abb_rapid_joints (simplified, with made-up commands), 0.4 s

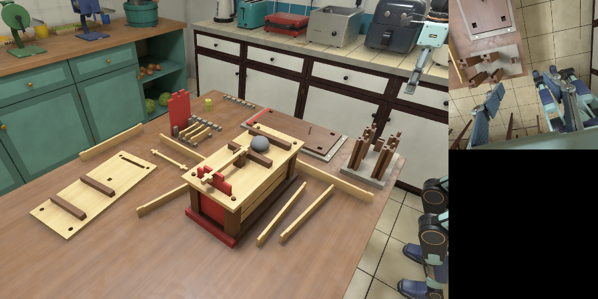R joints -36 14 -9 110 2 56 29, 404 205 270, -1 -1 -100, -4 -100 1, 85. Torso joints 394. Base. Camera 454 1222 625, 43 -67 -60, -84 -54 0
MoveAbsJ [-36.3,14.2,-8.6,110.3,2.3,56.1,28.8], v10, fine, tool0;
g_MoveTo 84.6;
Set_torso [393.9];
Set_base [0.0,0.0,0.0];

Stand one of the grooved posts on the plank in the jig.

MoveAbsJ [-42.8,23.6,-5.9,107.2,3.0,49.2,40.3], v300, fine, tool0;
g_MoveTo 45.7;
